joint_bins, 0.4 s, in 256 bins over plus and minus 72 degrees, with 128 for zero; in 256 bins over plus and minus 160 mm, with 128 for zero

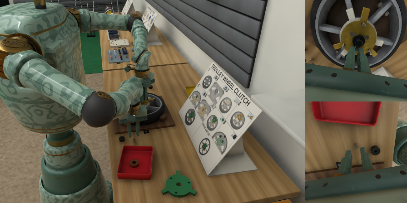R joints 78 28 -104 110 -138 89 132, 369 -91 32, 0 0 -100, -95 -31 0, 22. L joints 88 31 -104 112 104 -90 65, 392 105 89, 0 0 -100, 71 70 0, 8. Torso joints 388. Base. Camera 504 -908 679, -6 86 -51, 100 6 -1

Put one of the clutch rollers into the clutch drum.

128 128 128 128 128 128 128 50 126 128 128 127 126 129 127 0 128 128 128 128
